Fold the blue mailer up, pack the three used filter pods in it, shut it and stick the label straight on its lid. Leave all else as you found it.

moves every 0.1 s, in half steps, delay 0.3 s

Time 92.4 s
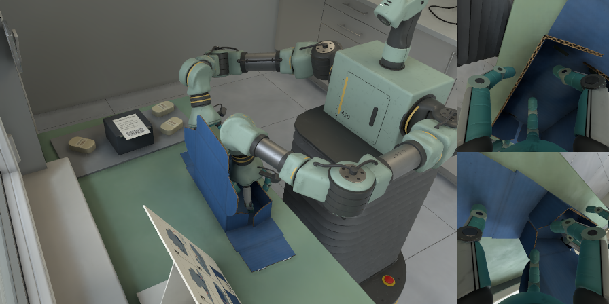C539 R493692487521586454536449422096t500413645i533521640m466524641e495664579 L522698455520598510494511401071t500544646i536478647m462478645e565644407

L548452398501472520500m503502497
L556480366506464520500m503502499
L559496351508460519500m502501500
L557510350508458516500t500498502i493504498m505503498
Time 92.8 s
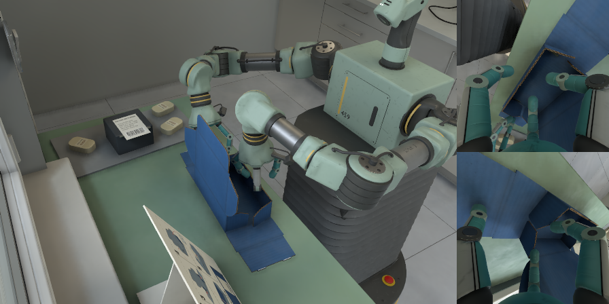C539 R493692487521586454537449422096t500413645i533521640m466524641e495664579 L525682451510599507499508400053t500530633i538478647m474485633e569634402

L549524357507458514500t500497503i477513492m514508492
L531550375506460508500t500506503i495503491m500500501
L513574396502464504500t500503498i496502488m497498502
L497596418499466498500i501499492m493496504
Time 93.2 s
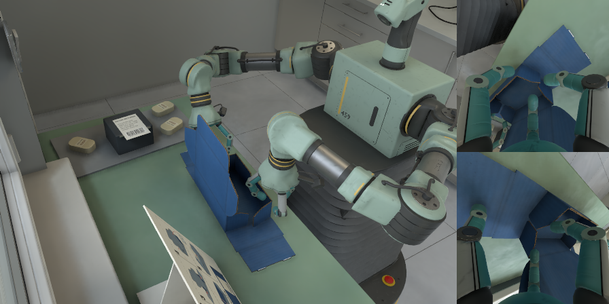C539 R493692487521586454537449422096t500413645i533521640m466524641e495664579 L533681431499599512516512402049t500528633i537479646m477487632e589638385

L488600434497470495500t500499498i500500495
L488578456497478495500t500498499i498501498
Lt500498500i498501499
Lt500498500i499501500m501500500
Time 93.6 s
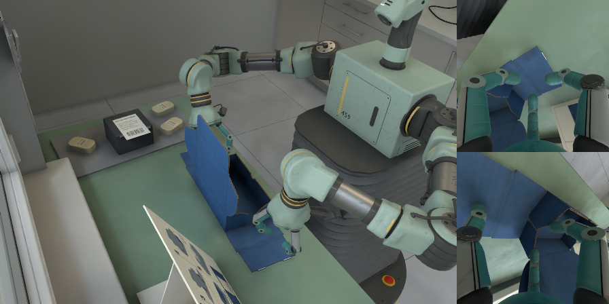C539 R493692487521586454537449422096t500413645i533521640m466524641e495664579 L536691413493599514535515408041t500530633i526485634m478488632e603646377

Lt500492497i491505495m509505495
Lt500499500i499501500m499500500
Lm498499501
hold
